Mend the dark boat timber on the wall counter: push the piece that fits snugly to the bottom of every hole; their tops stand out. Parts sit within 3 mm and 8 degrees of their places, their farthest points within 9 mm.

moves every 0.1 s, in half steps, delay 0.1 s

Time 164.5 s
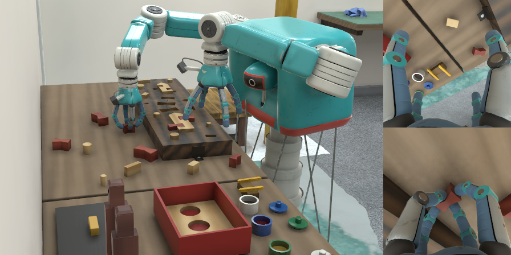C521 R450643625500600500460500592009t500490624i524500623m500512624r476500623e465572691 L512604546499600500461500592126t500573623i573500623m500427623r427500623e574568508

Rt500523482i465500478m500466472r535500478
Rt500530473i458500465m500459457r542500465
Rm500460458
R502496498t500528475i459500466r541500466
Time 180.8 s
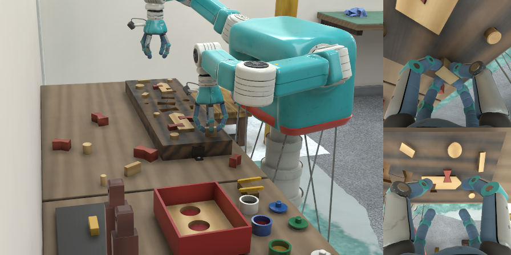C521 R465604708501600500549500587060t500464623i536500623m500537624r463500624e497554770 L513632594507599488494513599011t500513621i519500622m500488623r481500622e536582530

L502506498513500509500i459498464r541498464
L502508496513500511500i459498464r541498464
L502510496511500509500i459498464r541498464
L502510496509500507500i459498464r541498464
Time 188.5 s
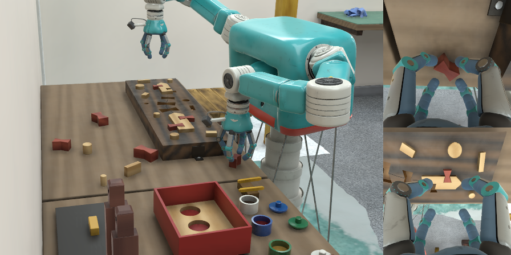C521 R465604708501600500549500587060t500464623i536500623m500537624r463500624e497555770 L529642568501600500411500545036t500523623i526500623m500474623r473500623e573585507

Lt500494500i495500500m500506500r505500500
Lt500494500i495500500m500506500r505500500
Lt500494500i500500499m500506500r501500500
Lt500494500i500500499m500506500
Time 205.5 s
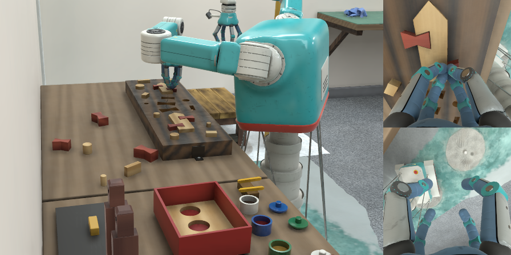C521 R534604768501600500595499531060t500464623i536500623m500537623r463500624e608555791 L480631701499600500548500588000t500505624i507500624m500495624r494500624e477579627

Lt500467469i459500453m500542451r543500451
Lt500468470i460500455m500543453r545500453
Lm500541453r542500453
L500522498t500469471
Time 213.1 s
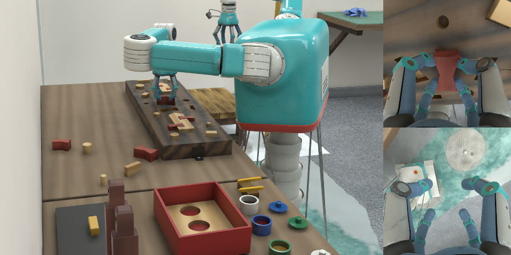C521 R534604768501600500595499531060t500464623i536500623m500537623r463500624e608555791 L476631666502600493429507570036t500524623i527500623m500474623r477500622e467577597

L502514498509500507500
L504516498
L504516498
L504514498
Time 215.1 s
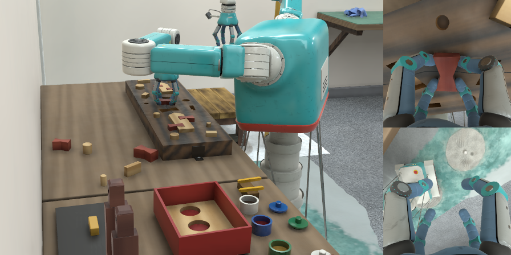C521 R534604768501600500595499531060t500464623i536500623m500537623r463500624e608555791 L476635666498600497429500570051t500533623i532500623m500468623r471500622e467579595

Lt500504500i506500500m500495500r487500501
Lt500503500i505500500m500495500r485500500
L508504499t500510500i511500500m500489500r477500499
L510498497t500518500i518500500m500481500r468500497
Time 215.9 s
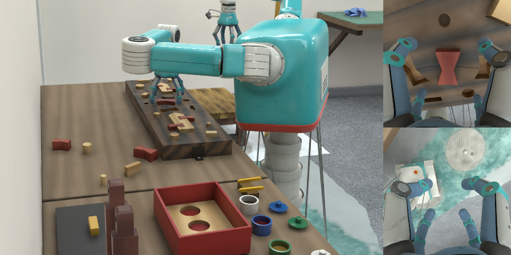C521 R534604768501600500595499531060t500464623i536500623m500537623r463500624e608555791 L476629664500600500428500569120t500567624i567500624m500433624r420500618e467576590

L482480412500484500500t500501500r510500504
L479490400500482500500
L480498394500480500500r503500501
L482500392500480500500
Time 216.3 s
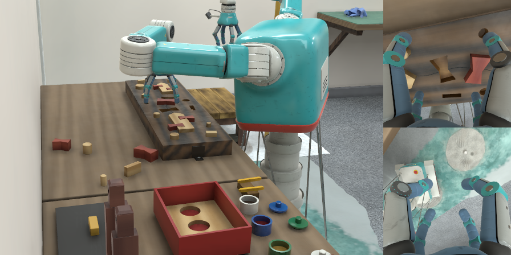C521 R534604768501600500595499531060t500464623i536500623m500537623r463500624e608555791 L472626645500600500420499560125t500569623i570500623m500431623r430500623e470574568

L482500394500482500500
L480500394498482500500
L480500394500480500500
L480500392500480500500
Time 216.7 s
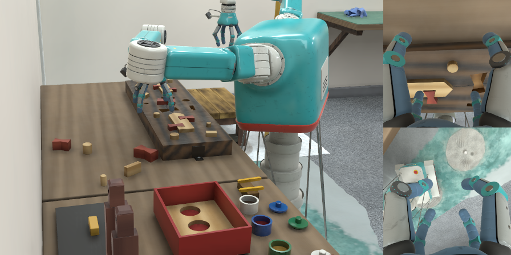C521 R534604768501600500595499531060t500464623i536500623m500537623r463500624e608555791 L467626622500600500412500548125t500569623i570500623m500431623r431500623e482572545

L480500392500482500500
L480500392500482500500
L480498392500480500500
L478498389500480500500
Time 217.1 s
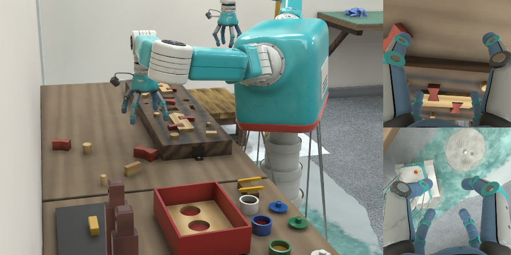C521 R534604768501600500595499531060t500464623i536500623m500537623r463500624e608555791 L462626599500600500407500536125t500569623i569500623m500431623r431500623e499566528

L478502389500480500500
L480508396500482500500
L484518414500486500500
L490524437500490502500
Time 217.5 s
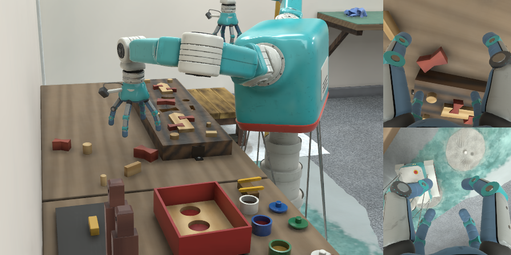C521 R534604768501600500595499531060t500464623i536500623m500537623r463500624e608555791 L457627577500600500403500522125t500569623i570500623m500431623r431500623e513560521

L495526463500494502500
L499520484
L503512494500498500500
hold
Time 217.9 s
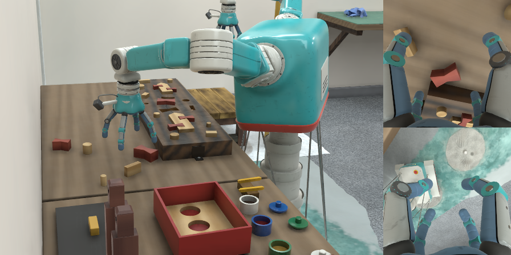C521 R534604768501600500595499531060t500464623i536500623m500537623r463500624e608555791 L456631570500600500402500519125t500569623i570500623m500431623r431500623e515560520

hold
L504504498r502500501
L508520499t500491500i491500500m500509500r510500501
L514538499t500488500i488500500m500511500r512500500
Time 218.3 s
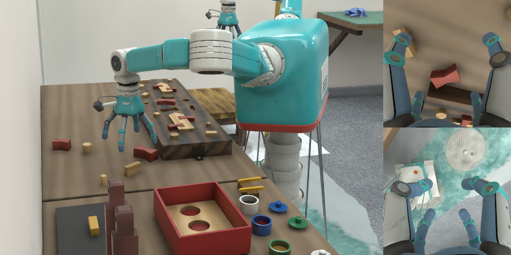C521 R534604768501600500595499531060t500464623i536500623m500537623r463500624e608555791 L456632570500600500402500518124t500569623i569500623m500431623r432500623e515560520

L514544499t500490500i489500500m500511500r511500500
L512542501t500493499i490500499m500510499r510500499
L506532499t500495500i489500500m500511500r511500500
L504520496t500495500i490500500m500510500r505500500
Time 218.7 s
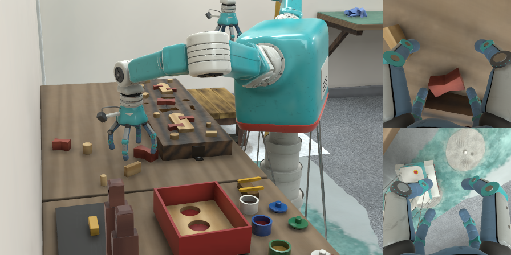C521 R534604768501600500595499531060t500464623i536500623m500537623r463500624e608555791 L459641571500600500402500518097t500556623i554500623m500445623r446500623e513562520

L502510496t500494500i495500500m500499500r505500500
Lt500493500i496500500r505500500
Lt500499500i498500500
Lt500499500r506500500
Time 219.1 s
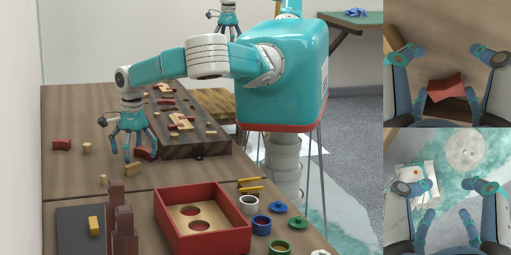C521 R534604768501600500595499531060t500464623i536500623m500537623r463500624e608555791 L458643571500600500402500518091t500548623i547500623m500444623r449500623e513563520

Lt500499500r505500500
Lt500498500
Lt500498500
Lt500498500i493500499m500509501r508500500
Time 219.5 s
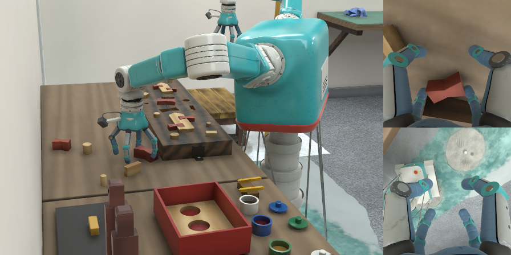C521 R534604768501600500595499531060t500464623i536500623m500537623r463500624e608555791 L458643571500600500402500518091t500548623i546500623m500443623r451500623e513563521

Lt500486498i475500495m500527499r525500496
Lt500473493i459500485m500547490r543500486
Lt500503500i508500501m500510500r501500500
Lm500512500
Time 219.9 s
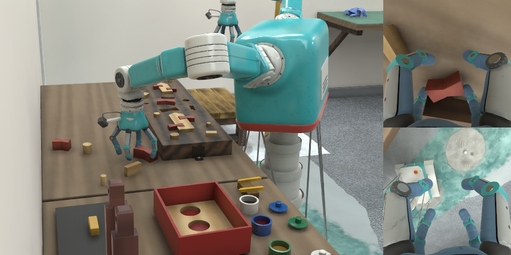C521 R534604768501600500595499531060t500464623i536500623m500537623r463500624e608555791 L458643571500600500402500518070t500529620i518500616m500445623r455500623e513563520

Lm500513500
Lm500514500
L502500498m500514499r506500501
L498496496m500513499r508500501
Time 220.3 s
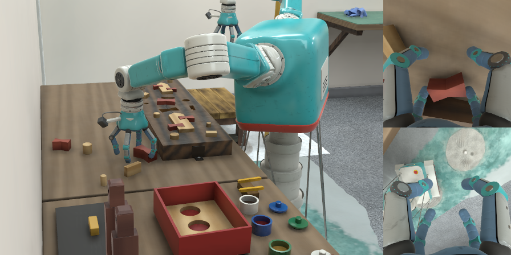C521 R534604768501600500595499531060t500464623i536500623m500537623r463500624e608555791 L458643571500600500402500518083t500546623i545500623m500450623r447500623e513563521

L492492495m500513499r511500501
L481494492m500512499r513500500
L475500490m500512499r515500500
L479506490r517500500
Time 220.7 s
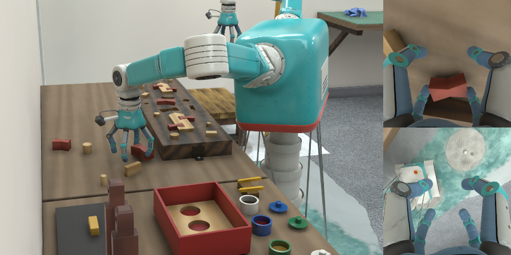C521 R534604768501600500595499531060t500464623i536500623m500537623r463500624e608555791 L455642570500600500402500518080t500546623i546500623m500452623r446500623e511564521

L489510493m500512499r518500499
Lm500513499r519500499
Lr520500499
Lr521500498
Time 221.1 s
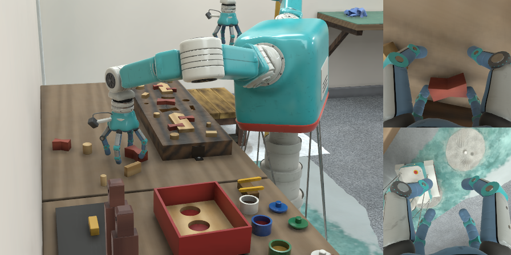C521 R534604768501600500595499531060t500464623i536500623m500537623r463500624e608555791 L453643569500600500402500518080t500546623i546500623m500452623r447500623e510565521

L502502496m500514499r523500498
Lr524500498
Lm500515499r524500497
L503502494m500516499r525500497
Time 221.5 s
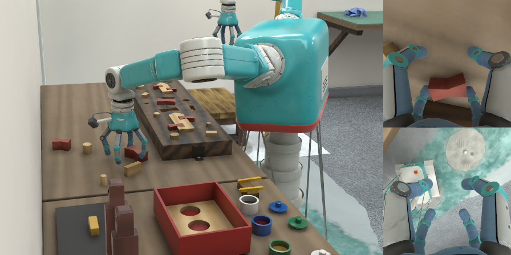C521 R534604768501600500595499531060t500464623i536500623m500537623r463500624e608555791 L453643569500600500402500518081t500546623i546500623m500451623r448500623e510565521

Lr526500497
Lm500518498r526500497
L502500496m500519498r527500496
Lm500520498r527500496
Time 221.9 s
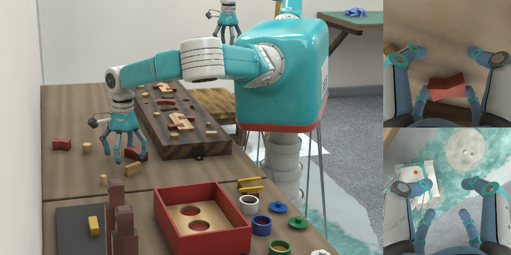C521 R534604768501600500595499531060t500464623i536500623m500537623r463500624e608555791 L452643569500600500402500518083t500546623i546500623m500450623r450500623e510565521

Lm500521498r528500496
Lt500507500i508500500m500515499r521500498
Lt500516500i516500500m500505502r511500502
Lt500517500i518500500m500500503r505500503
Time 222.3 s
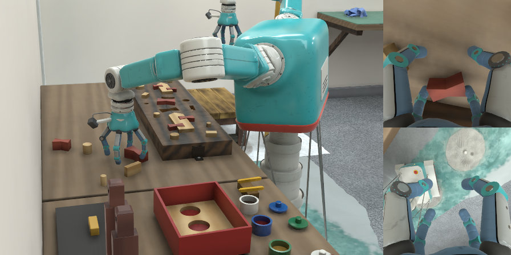C521 R534604768501600500595499531060t500464623i536500623m500537623r463500624e608555791 L452643569500600500402500518088t500550623i549500623m500448623r451500623e510565521

Lm500499503r502500504
Lm500498501r499500502
Lm500497500r496500501
Lm500496500r494500500
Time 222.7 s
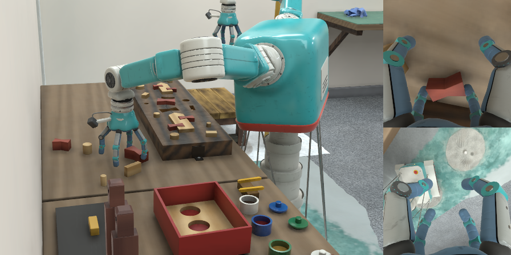C521 R534604768501600500595499531060t500464623i536500623m500537623r463500624e608555791 L452643569500600500402500518107t500564623i564500623m500444626r450500626e510565521

L502500498m500494499r492500499
Lm500493498r490500497
L502494496r491500497
L502484496
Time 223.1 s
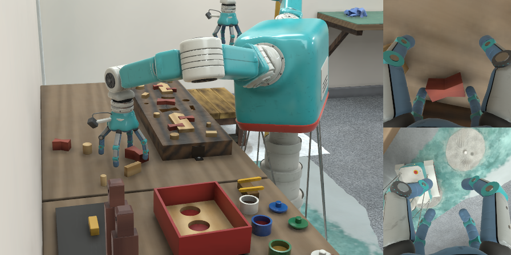C521 R534604768501600500595499531060t500464623i536500623m500537624r463500624e608555791 L452643569500600500402500518113t500564623i565500623m500438624r440500625e510564521

L504476496
L504476496r498500499
L502482498
L502490498
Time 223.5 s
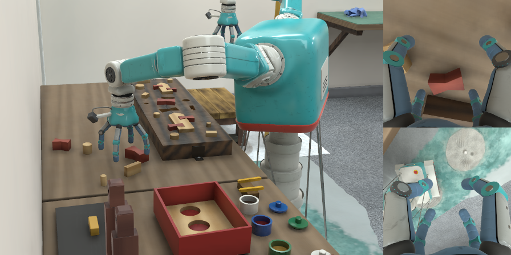C521 R534604768501600500595499531060t500464623i536500623m500537623r463500624e608555791 L453638569500600500402500518115t500565623i565500623m500436624r436500623e511563521

hold
hold
hold
L504482498t500493500i494500500m500505500r507500500
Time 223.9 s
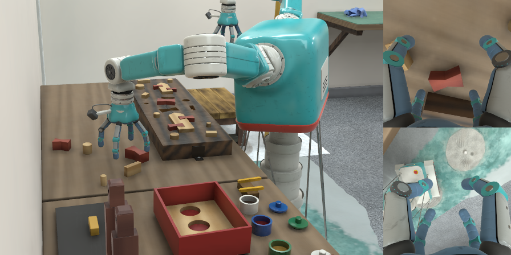C521 R534604768501600500595499531060t500464623i536500623m500537623r463500624e608555791 L452637569500600500402500518116t500565623i565500623m500436624r435500623e512563521

L510462501500494502500t500487500i489500500m500511500r513500500
L523462508500482502500i489500500m500511500r512500500
L533476515500474500500t500493500i489500500m500510500r512500500
L533488517500474500500t500496500i489500500m500511500r505500500
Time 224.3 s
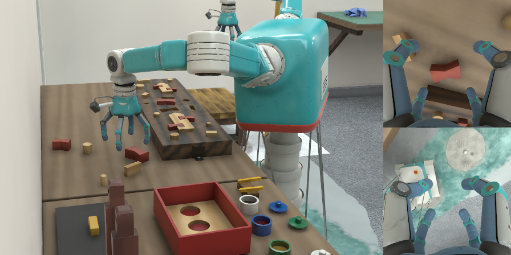C521 R534604768501600500595499531060t500464623i536500623m500537623r463500624e608555791 L455631571499600500400500510094t500553623i554500623m500446624r447500623e514560521

L529496515500476500500t500496500i496500500m500504500r505500500
L523500508500482500500t500495500i496500500m500504500r505500500
L516502503500490500500t500501500i494500499m500505499r507500500
L508502501t500489499i475500495m500524495r524500496
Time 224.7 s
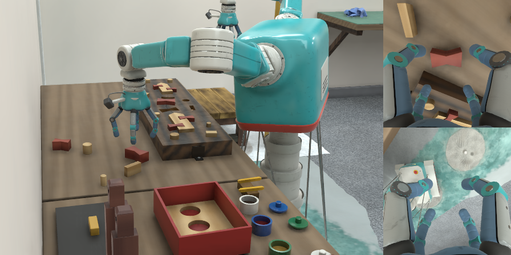C521 R534604768501600500595499531060t500464623i536500623m500537623r463500624e608555791 L460630574500600499400500494082t500548623i547500623m500453624r454500623e515559520

Lt500497500i499500500m500502500r501500500
Lt500496500i499500500m500502500r501500500
L502500496t500502500i511500501m500490501r489500501
hold
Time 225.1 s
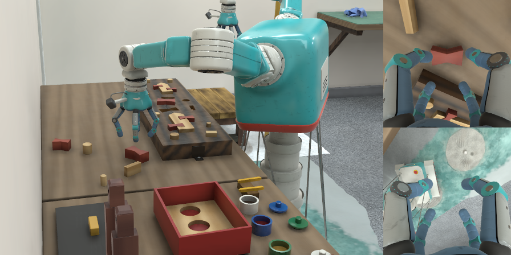C521 R534604768501600500595499531060t500464623i536500623m500537623r463500624e608555791 L461630574500600499400500494069t500543623i539500623m500461623r461500623e515559520

Lt500498500i499500500m500501500r501500500
L502516496502500500500t500495500i495500500m500505500r505500500
L504538496t500495500
L504552496t500495500i495500500m500505500r505500500
